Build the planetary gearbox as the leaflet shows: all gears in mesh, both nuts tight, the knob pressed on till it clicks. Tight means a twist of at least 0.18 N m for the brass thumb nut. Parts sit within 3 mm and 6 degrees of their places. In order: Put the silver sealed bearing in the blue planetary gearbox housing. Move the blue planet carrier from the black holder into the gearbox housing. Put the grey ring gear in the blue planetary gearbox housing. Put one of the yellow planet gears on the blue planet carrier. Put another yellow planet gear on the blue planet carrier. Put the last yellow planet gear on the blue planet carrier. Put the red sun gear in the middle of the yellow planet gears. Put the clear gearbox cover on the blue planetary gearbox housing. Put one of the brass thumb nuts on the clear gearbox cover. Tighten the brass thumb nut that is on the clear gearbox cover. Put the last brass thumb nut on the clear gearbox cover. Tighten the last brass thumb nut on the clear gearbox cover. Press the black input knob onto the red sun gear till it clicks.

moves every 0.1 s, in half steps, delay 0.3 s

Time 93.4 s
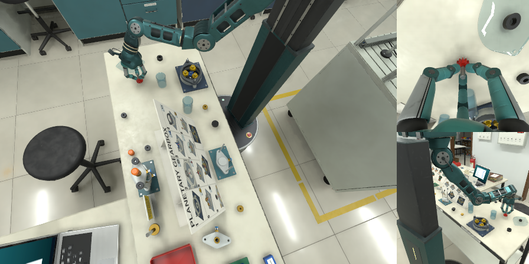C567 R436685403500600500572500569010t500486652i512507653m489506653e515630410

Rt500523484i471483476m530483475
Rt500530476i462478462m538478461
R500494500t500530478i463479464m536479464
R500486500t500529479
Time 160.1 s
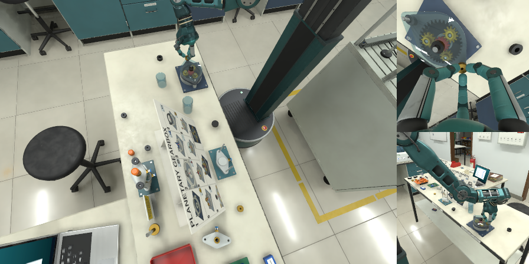C567 R497673428500600500442500581014t500485653i514508652m487508652e551598434

R499512499500612500500
R499512499500616500500m499500501
R499512499499616501500
R499512499499616501500
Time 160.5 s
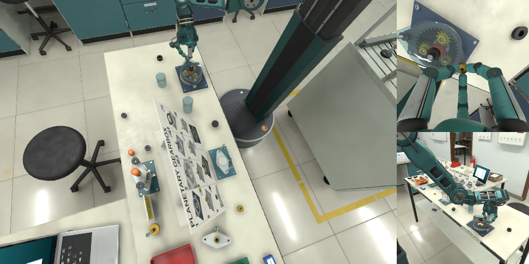C567 R497673428500600500492500600014t500485652i514508652m487507652e560605435

R499512499499614501500
R500512497500612503500
R500510497500610503500m500500502
R497508497500598503500
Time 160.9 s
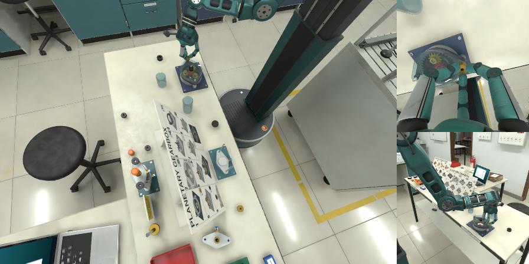C567 R498673428501600500566500575014t500485652i514508652m487508652e573612432

R497500497500560503500
R497494497500514503500
R497494500499458501500
R499496501500418500500
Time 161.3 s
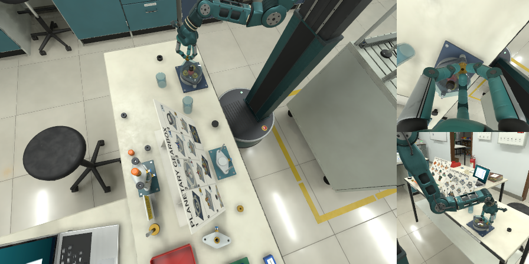C567 R498673428500600500598500521014t500485653i514508652m487507653e580614429

R499498501501396501500m500500499
R500498500500390503500
R499498499499388501500
R497500500500388500500
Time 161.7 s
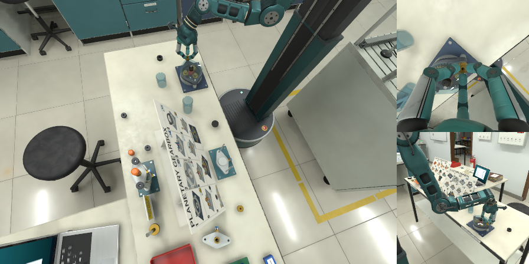C567 R498672428500600501577499564014t500485653i514508652m487508654e577613431

R496500502500388500500
R499500501500388500500
R499498501500388500500
R500500500501396499500
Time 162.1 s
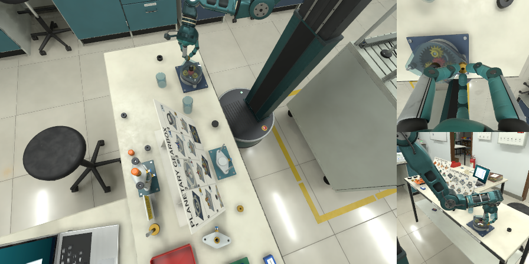C567 R497672427499600500507500600014t500485653i514508652m487508653e564607434

R500508500500434497500
R500516497500480497500
R500514500500540500500
R500512500501586501500
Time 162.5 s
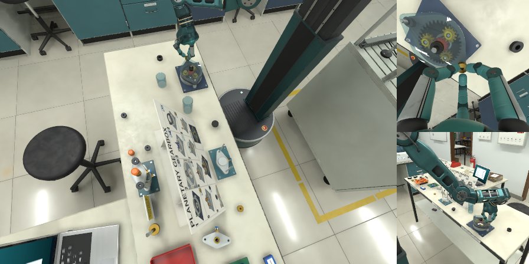C567 R497673428499600500443500582014t500485653i514508652m487508653e551599434

R500512500500610500500
R499512499499614499500
R499512499499614501500
R499512499499616501500
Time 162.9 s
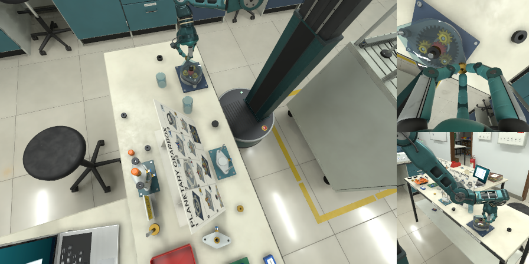C567 R497673428500600500486500599014t500485652i514508652m487508652e559604435

R500512497499616501500m500500501
R499512499500614500500
R499512499501610501500
R497510497500604503500
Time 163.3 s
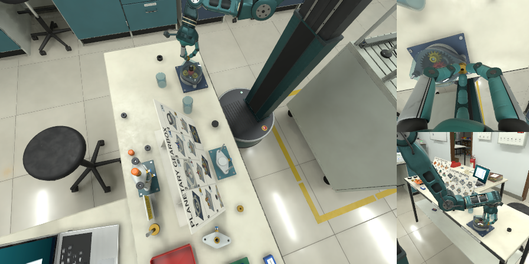C567 R498673428501600500562500579014t500485652i514508652m487508652e573611432

R497510497500572503500
R497510497500532503500
Rm500500502
hold
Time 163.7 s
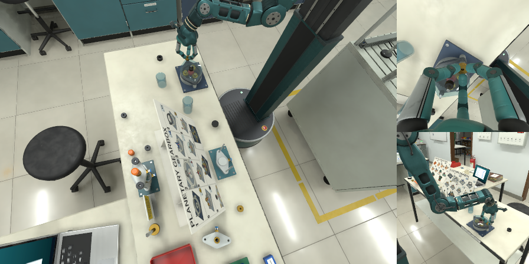C567 R498673428500600500597500523014t500485652i514508652m487508652e580614429

Rt500499500
R496504499
R496496499
R497494500500468500500m499501501
R499496499500426500500
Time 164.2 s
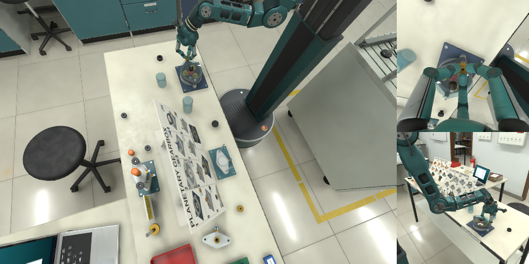C567 R498673428500600500598500520014t500485652i514508652m487507652e580614429

R499498501500400503500m500500499
R500498500500390503500
R499498501499388501500
R497498500500388500500
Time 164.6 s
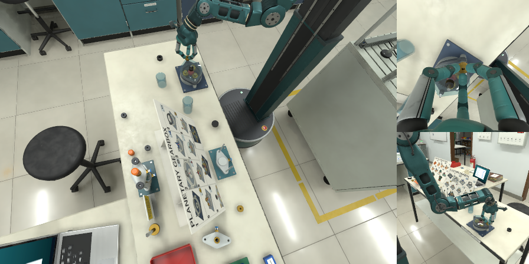C567 R497672427501600500586499551015t500484652i514508652m487508654e577613431

R496500502500388500500
R497500500500388500500
R499500501499388499500
R500500500501390499500
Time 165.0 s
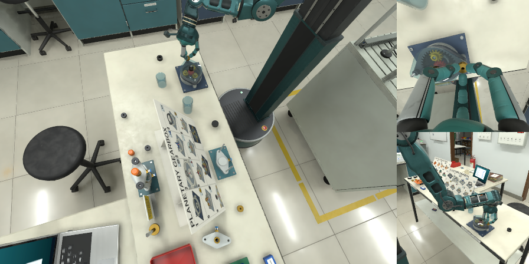C567 R498672427499600501523500597014t500484652i514508652m487508653e565608434

R500504500500422500500
R500514497500466500500
R500516500501524499500
R499512499500574500500
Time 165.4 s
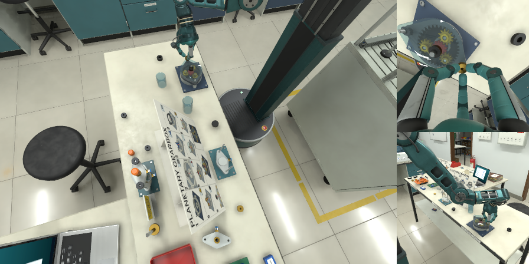C567 R497672428499600500448500585014t500484652i514508652m487508653e552599434

R499512499499604499500m499501501
R500512497499614499500t500504499i495497498m504498499
R500512497499616501500t500508497i490494495m509495496
R500512497499616501500t500512494i486492492m514492492
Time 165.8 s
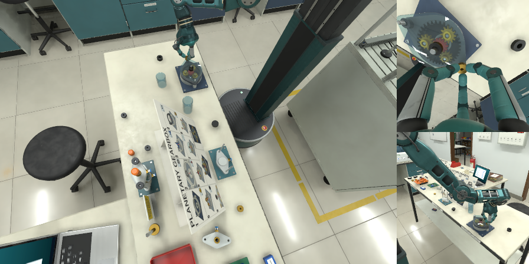C567 R497673428499600500471500596014t500484652i514508652m487507652e558603435

R500512497499614501500t500508496i489494494m513493493
R500512497499614501500t500507497i491495495m511494495
R498512496499612501500t500506497
R498512496499608501500i492495495m510494495
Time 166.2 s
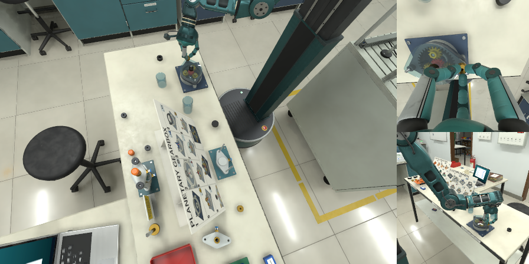C567 R498673428500600500548500587011t500487651i511507651m487508652e572611433

R496512496500584503500t500505497
R496510496500544503500i492496496m509495496
Rt500506497i491495495m511494495
R494510497t500509496i488493493m513492493
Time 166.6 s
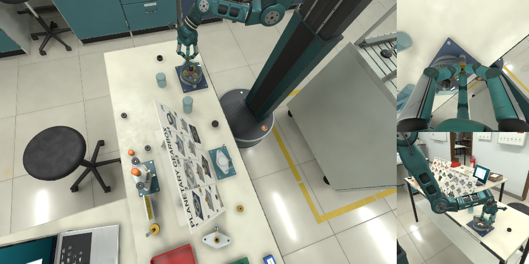C567 R498673428500600500595500531011t500487651i512507651m487507652e580614429

Rt500510495i486492492m515491492
R494506497t500508496i488493493m513493493
R494498497t500500499i497498497m504498497
R494494497500482500500t500491501i507504500m494504500
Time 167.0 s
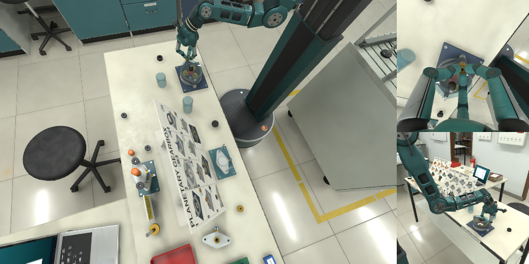C567 R498673428500600500598500521011t500487651i512507651m487507651e581614429

R496494499499440501500t500487501i511506501m490506501
R497494500499406501500t500488502i512507502m488507502
R500498500499392501500t500494501i507504502m493504502
R497496500499390501500t500499500m498501500
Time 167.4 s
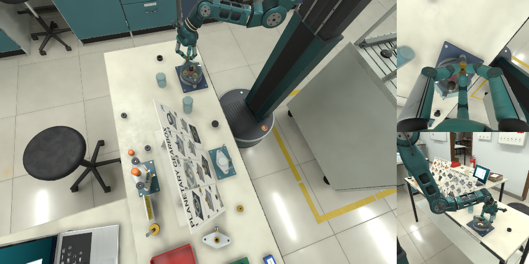C567 R497673427501600500592499538023t500479652i517510651m483510651e579614430

R497498500499390501500
R497500500500388500500i499500500
R499500501500388500500
R499500501500388500500
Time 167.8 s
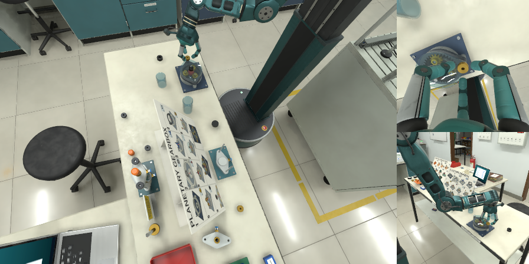C567 R497672427500600500539500592037t500474652i524514653m477513652e569610433

R500500500500388500500
R500502497500408500500
R500510497500452500500
R500518500501486499500
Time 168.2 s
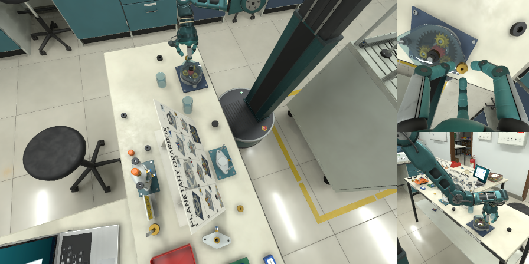C567 R497672428499600500460500592036t500474652i523513653m477513652e555602435

R501518501
R499510501
hold
R500502500
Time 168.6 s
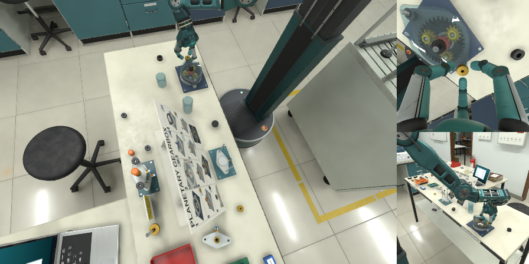C567 R497675427500600500441500581036t500474652i523513653m477513652e550598434

R500502500
hold
hold
Rt500504500i495497499m504498500
